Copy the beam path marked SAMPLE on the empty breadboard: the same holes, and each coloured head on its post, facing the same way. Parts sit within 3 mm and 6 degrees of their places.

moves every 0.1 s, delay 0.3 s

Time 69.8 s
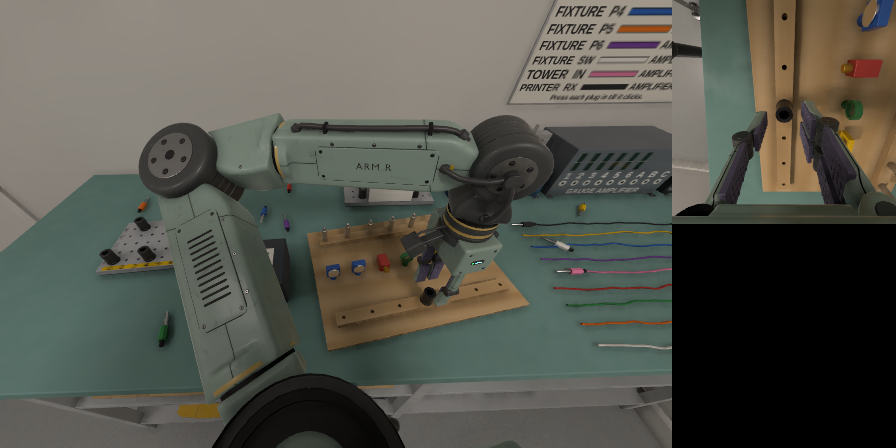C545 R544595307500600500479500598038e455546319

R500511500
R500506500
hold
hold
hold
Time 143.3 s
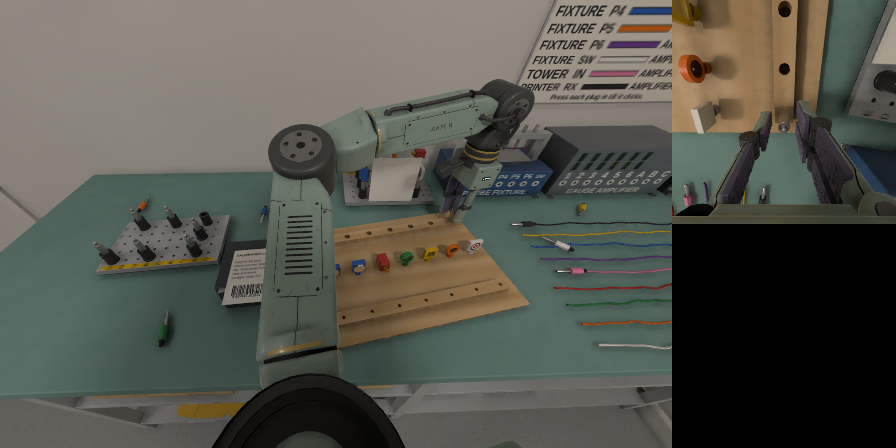C545 R574600362500600500479500598028e489551331

hold
hold
hold
hold
hold
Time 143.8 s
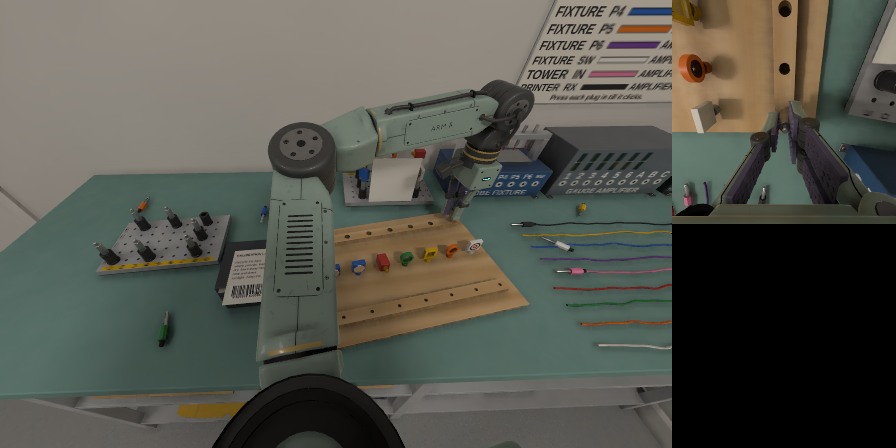C545 R574600362500600500479500598010e489550331

R500499500
R500494500
R500487500
R497475500
R490466500
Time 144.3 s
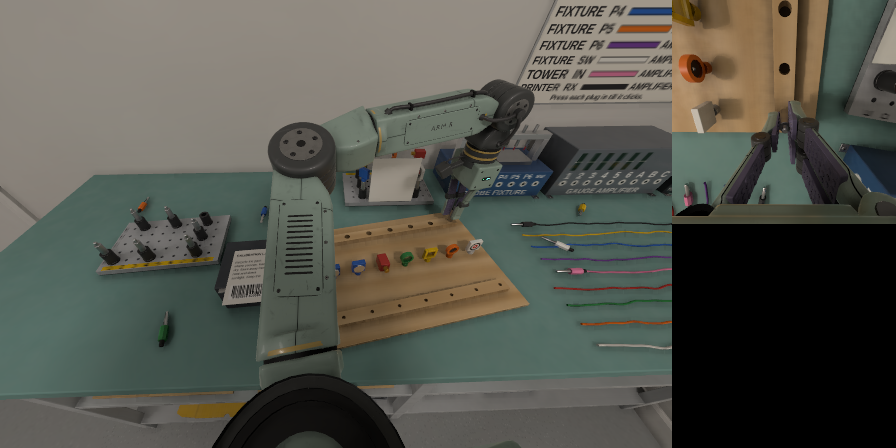C545 R574600362500600500479500598009e489550331

R475464500500501501500e482482490
R460470499e469483488
R449480499500501500500e457491488
R444490500499501500500e453498487
R442497500e452501485
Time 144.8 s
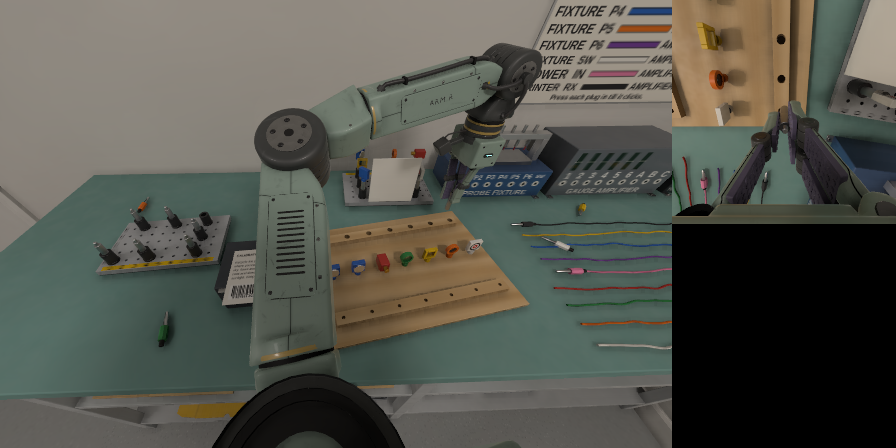C545 R567586362500600501479499598009e487545328

R442499500499501501500e454504484
R442500499e455505482
R441500499499501501500e456506479
R441500500e458506477
R442499500500501500500e461507476
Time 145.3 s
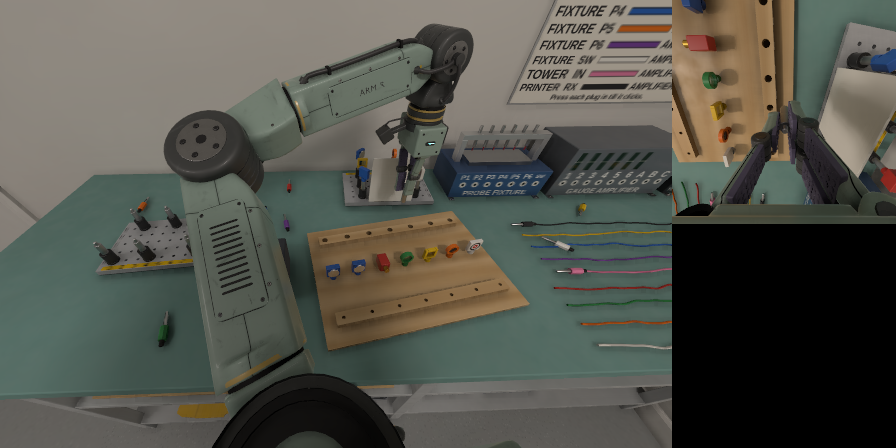C545 R538581361500600501481500598009e463543321

R443500500500501500500e464508475
R441499499e466508474
R442499500499501501500e470508475
R442499500e472508474
R442500499500502501500e475499469
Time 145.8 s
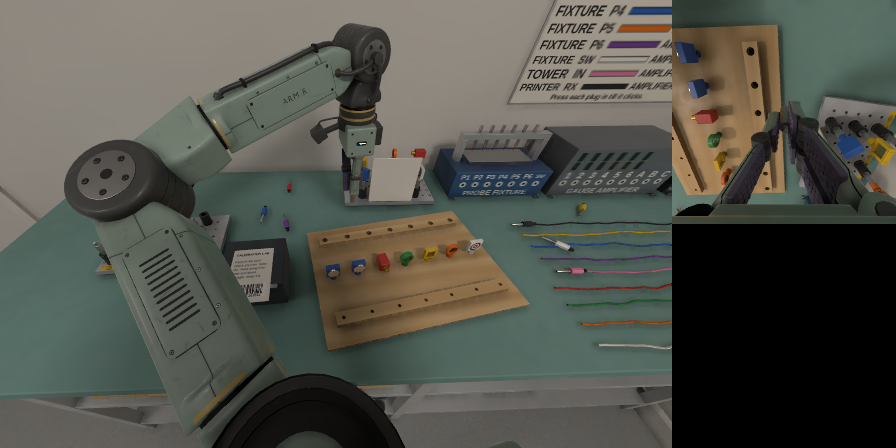C545 R508581361501600501483500598009e441546309

R442500499e478494467
R442499499e480497469
R441499500500501500500e482504474
R442499500e485507479
R442500500e488498476
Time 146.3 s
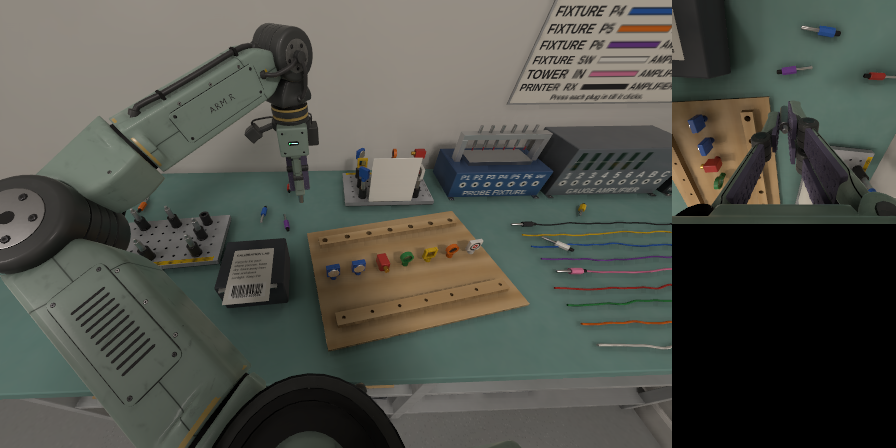C545 R477581361500600500485500599009e427548294

R443500499500501501500e492491476
R443499499e493494480
R442500500e493502485
R443502500500501500500e494505490
R449505500e495507492
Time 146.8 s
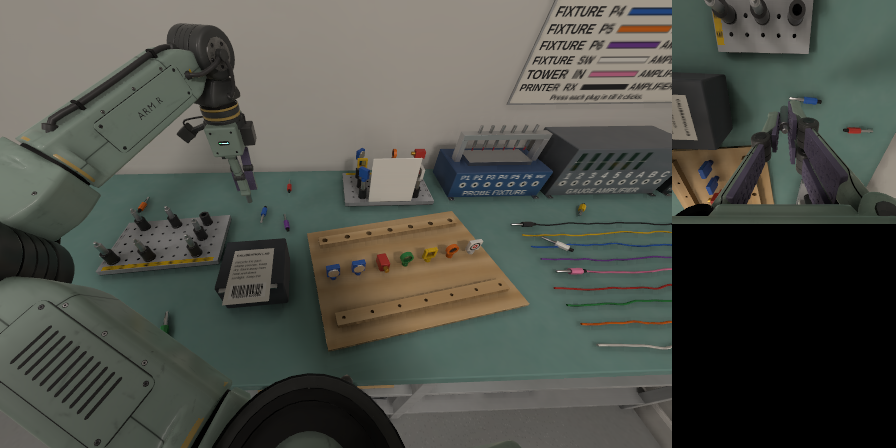C545 R447581361500600500487500599009e419548281

R459508500500501501500e496506495
R472511500
R486511500
hold
R500502500
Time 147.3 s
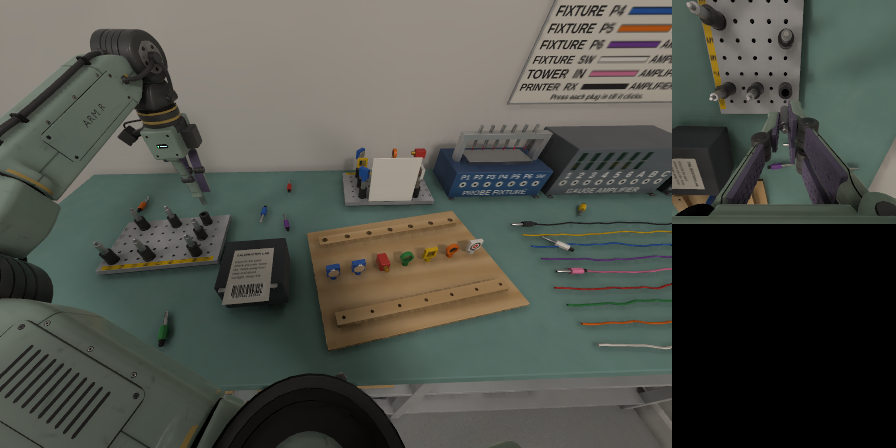C545 R422583360501600500488500599009e416550275

hold
R500500500
R500501500
R500506500
R500512500
R500514500
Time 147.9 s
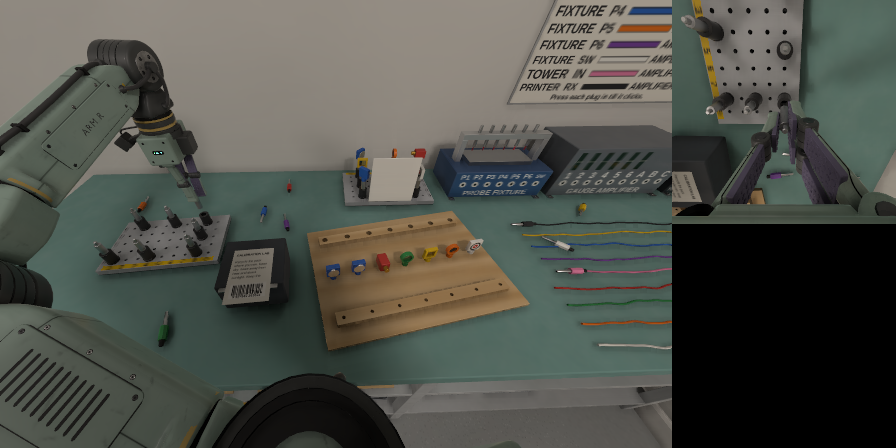C545 R420585360500600500488500599009e416552274

R500513500
R500513500
R500515500
R500514500e498504498
R500512500
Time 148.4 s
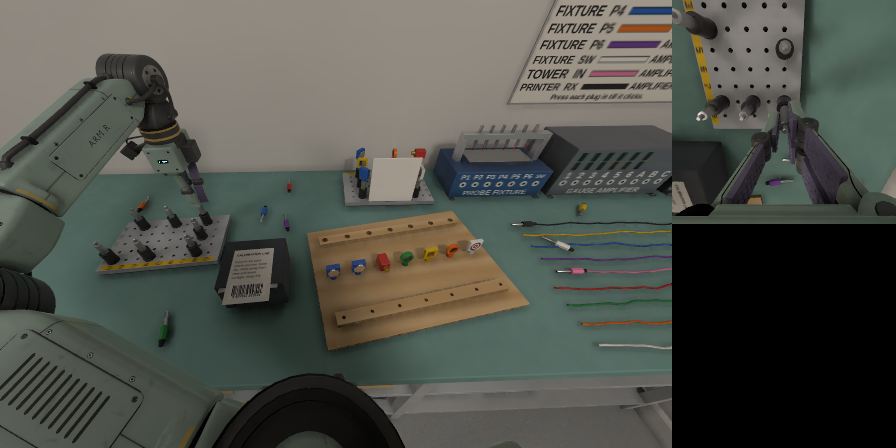C545 R420590360500600500488500599009e414555274

R500507500
hold
hold
R500501500500500500516
hold
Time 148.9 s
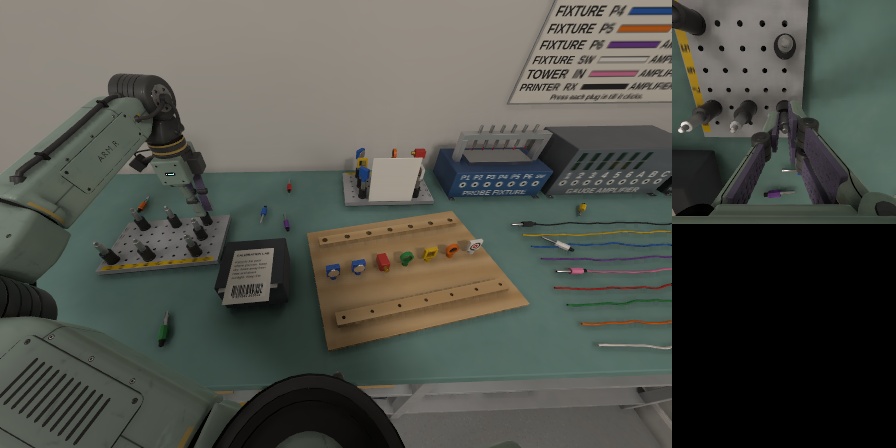C545 R420597360500600500488500599009e413558273

hold
hold
hold
hold
R500497500
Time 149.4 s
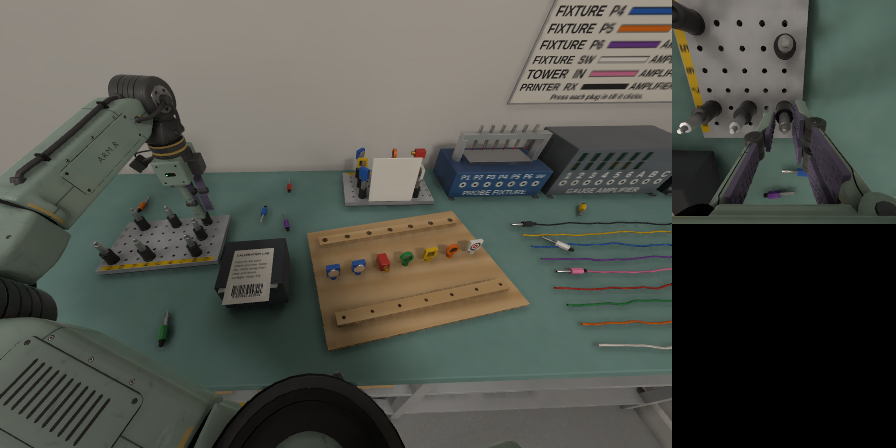C545 R420597360500600500488500599024e413558273

R500491500
R503482500
R507471499
R520470497e506483502
R539480494500499500500e505485500
R554492493e504490501
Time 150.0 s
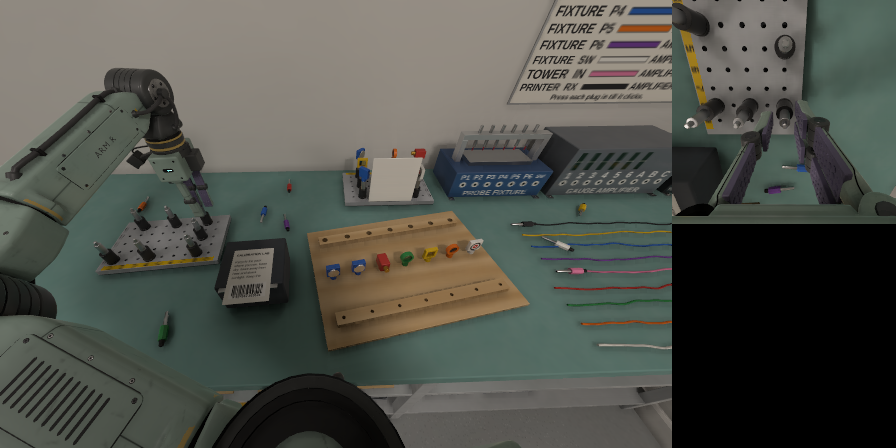C545 R420593360500600500488500599025e414556273

R559499492e503495504
R560501492e504495507
R560502492500499499500e506494510
R560503492500498499500e508493513
R559503492e510493516
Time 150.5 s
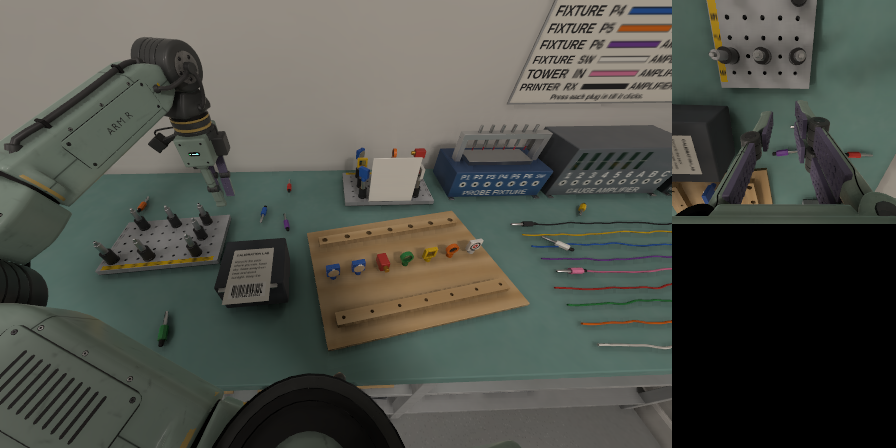C545 R440585358499600500487500599025e416550274

R558502492e512492519
R559503492499499499500e514491521
R561503492e517490524
R560503492500499499500e519490525
R559502492500499499500e521490526
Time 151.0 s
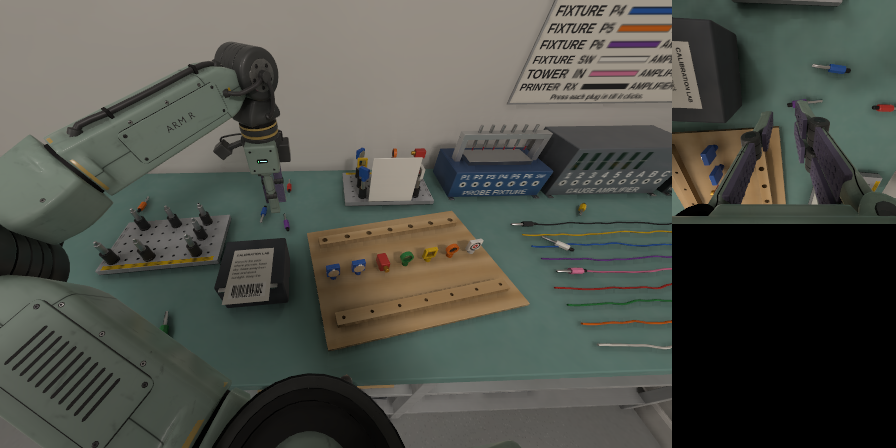C545 R470586353499600501485499599025e420546281

R559502492e523498532
R560503492500499499500e525505536
R559503492
R559502492500499499500e533504536
R559502492500499500500e537506537
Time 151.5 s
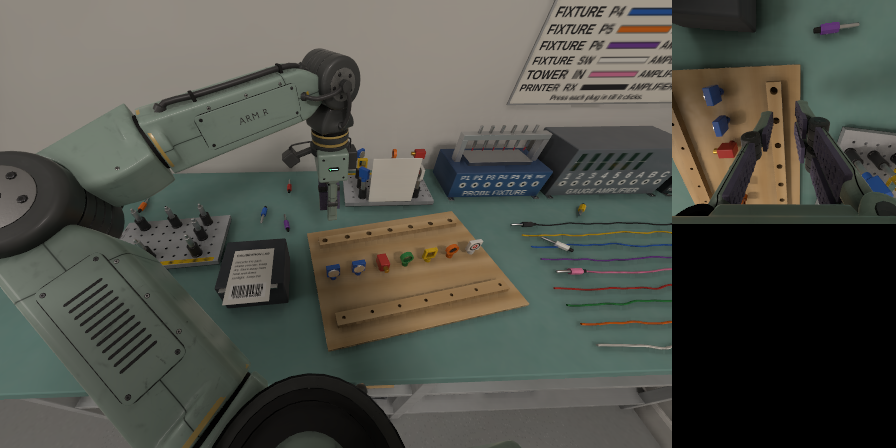C545 R501587349499600500484500599025e431542295

R558503492e540502533
R558503492500499499500e542495526
R558502492e545501527
R559502492501499499500e550509529
R559504492500499500500e551506524
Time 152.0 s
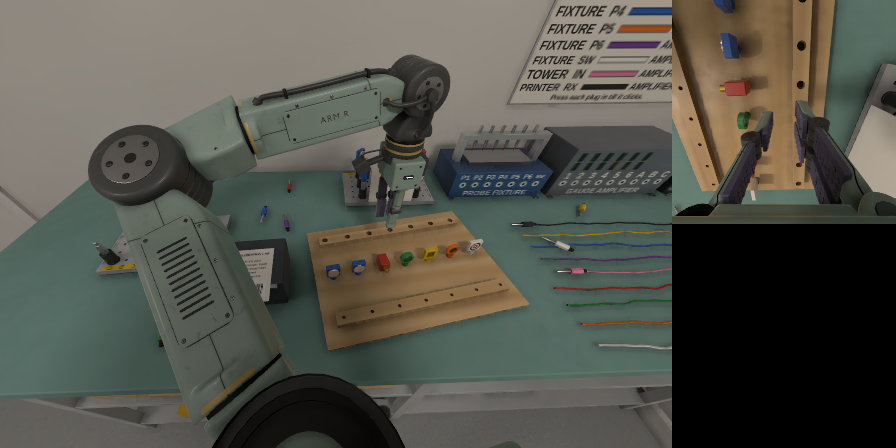C545 R532589345499600500482500598025e449543313

R558505492500499500500e551500517
R556506493e549498512
R548509494501499499500e542501509
R535511495e530503506
R521512497e517504504
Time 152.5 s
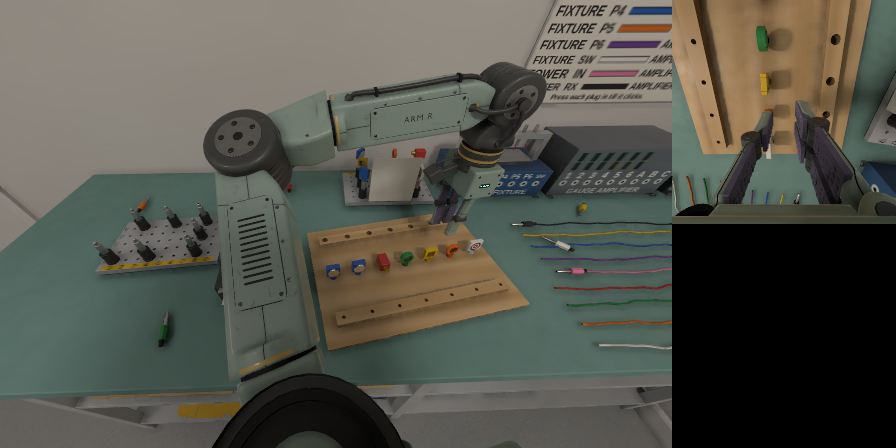C545 R562590341499600499480500598025e475544326

R508509500
R503505500
hold
hold
hold
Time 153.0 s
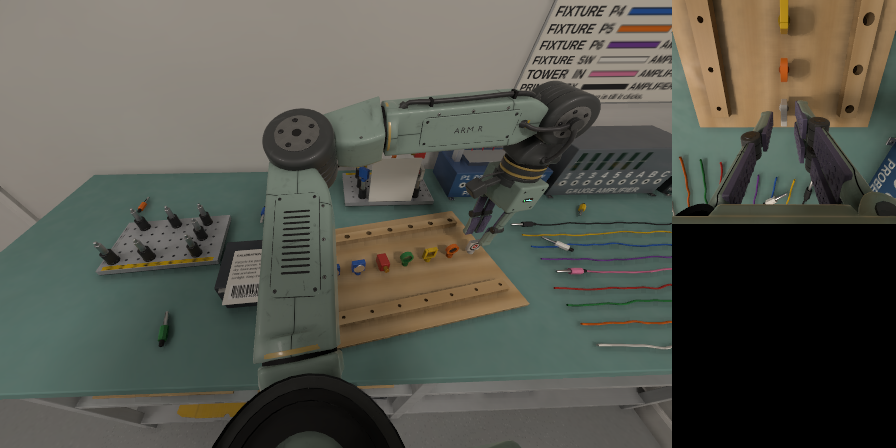C545 R578595338500600500479500598025e489545329

R500503500
R500508500
R500515501
R500519501
R500517500
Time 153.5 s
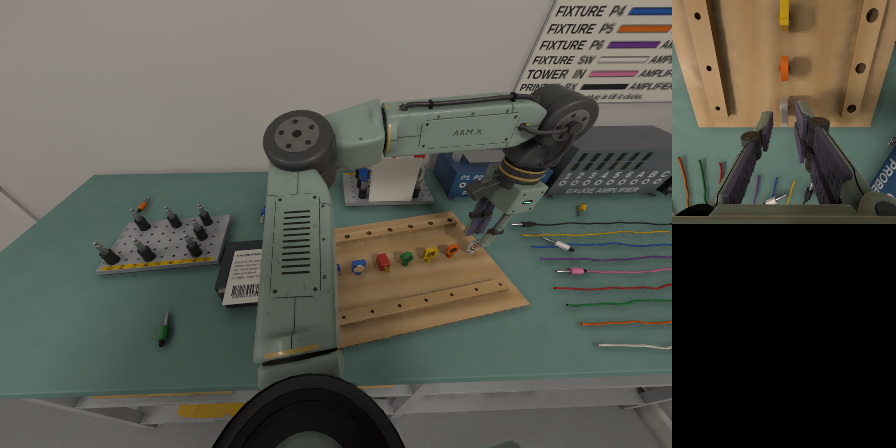C545 R579596338500600500479500598025e489545329

R500512500
R500506500500499500500
hold
hold
hold
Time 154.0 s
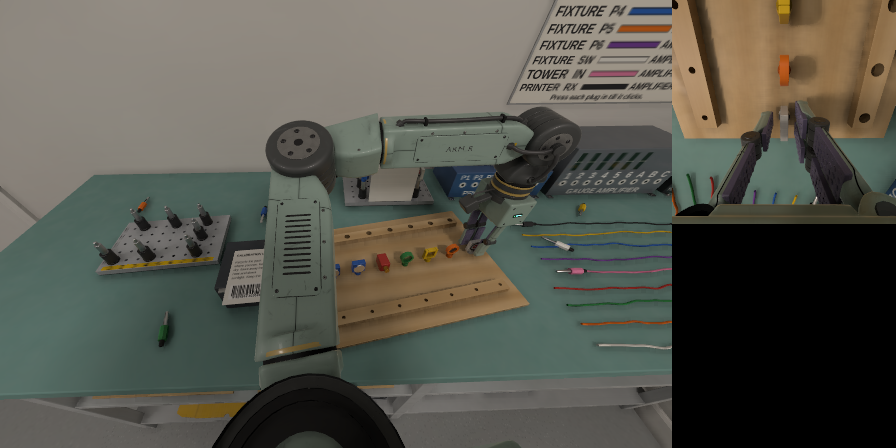C545 R579604339500600500479500598025e489549331

hold
R500500500500500500475
hold
hold
hold
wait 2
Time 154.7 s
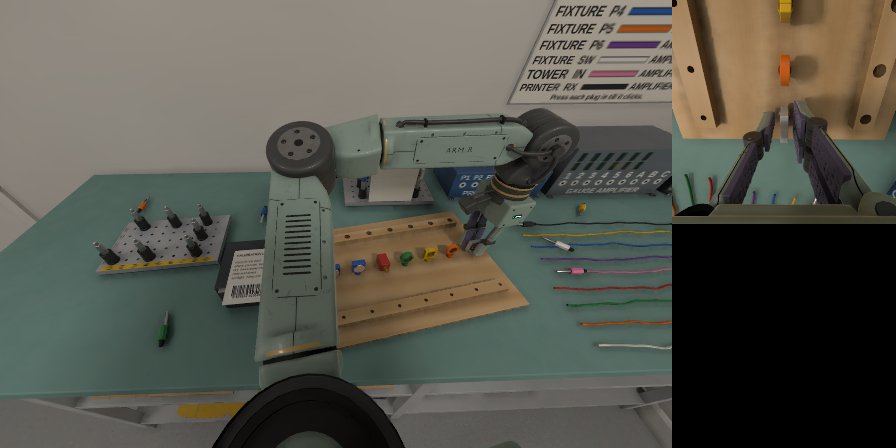C545 R579604338500600500479500598018e489550331

hold
hold
R500498500
R500493500
R499486500e500491497
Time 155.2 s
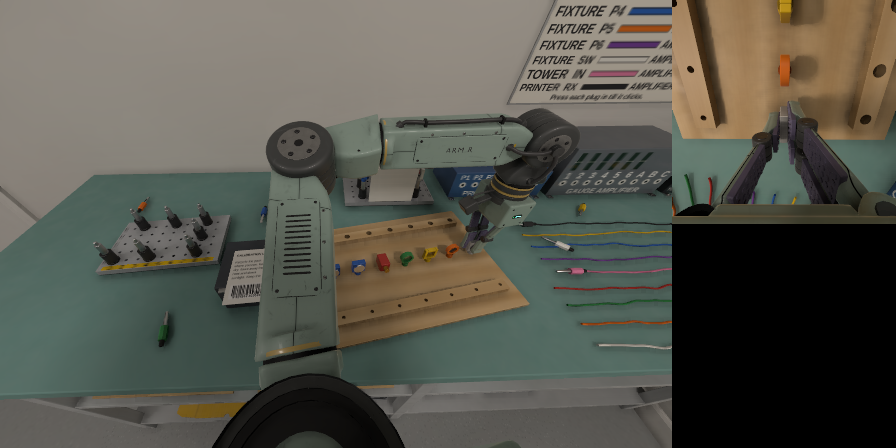C545 R579604338500600500479500598007e489550331

R496474501500497500500e497485494
R490465501500493500500e492481491
R474464502500490500500e478482489
R457471504500488500500e464494491
R446483505499487500500e453509494
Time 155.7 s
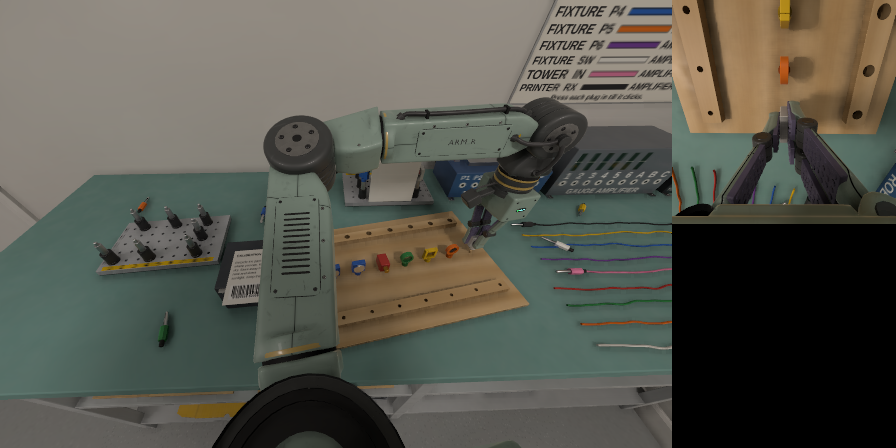C545 R578599339500600500477500597007e488546329

R442493505499488501500e450510490
R440497506499488501500e449505484
R439497505500488501500e449503479
R439497506499487501500e450504476
R440497505499488501500e453501472
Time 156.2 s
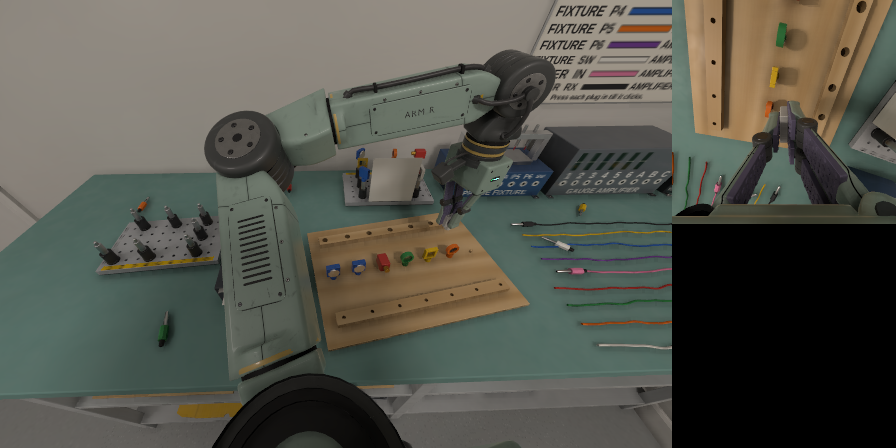C545 R557586340501600500458500591007e470544324

R439497505499488500500e454497466
R440497505500488500500e459498465
R440497506500487501500e462503466
R441497506500488501500e467507468
R440497506500488501500e469507467
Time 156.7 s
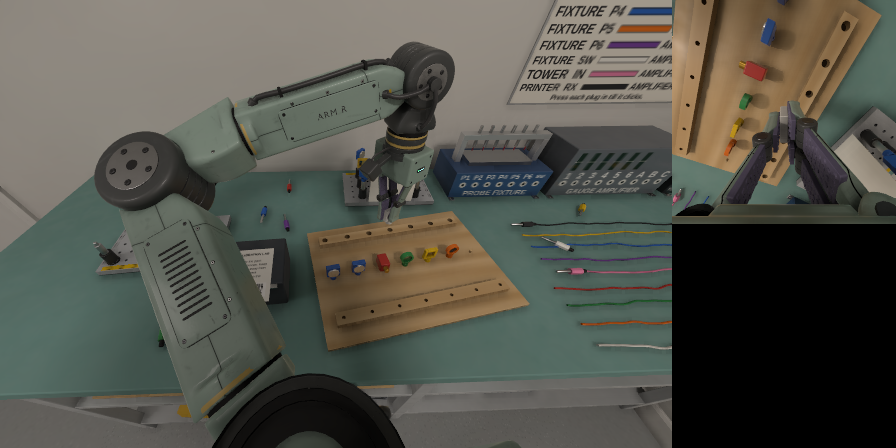C545 R526584343501600500440500580007e444545311

R439497505500487500500e472507467
R440497505499488501500e475507468
R440497506499488501500e479504468
R441496506500488501500e484498468
R441496505500488501500e486498469
